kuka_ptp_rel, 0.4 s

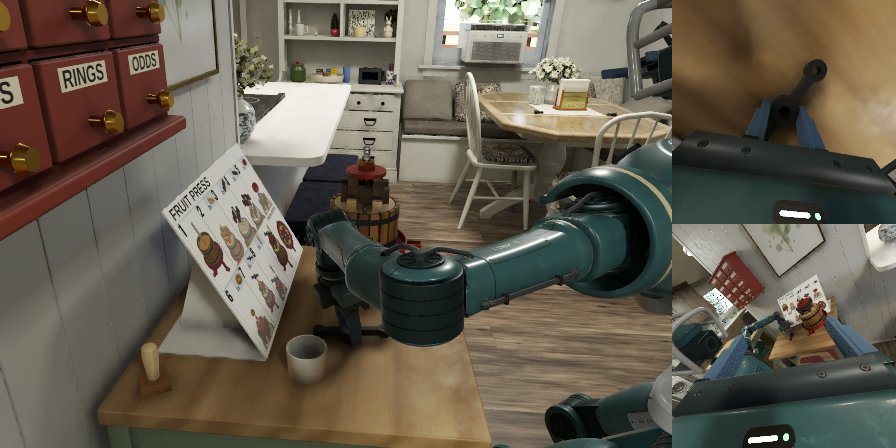R joints 38 64 27 104 -41 86 4, 325 -323 446, 30 95 -7, 86 -30 -41, 110. L joints 75 90 -85 109 -81 79 -83, 347 416 18, -4 -21 -98, -98 18 0, 35. Torso joints 269. Base. Camera -246 880 550, 75 -54 -40, -58 -82 2

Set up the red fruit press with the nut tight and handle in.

R: PTP_REL {A1 -0.05, A2 -0.03, A3 0.07, A4 -0.01, A5 0.00, A6 0.04, A7 0.00}
L: PTP_REL {A1 3.52, A2 -0.15, A3 5.05, A4 2.27, A5 2.15, A6 6.12, A7 10.82}
L: GRIP(0.0)
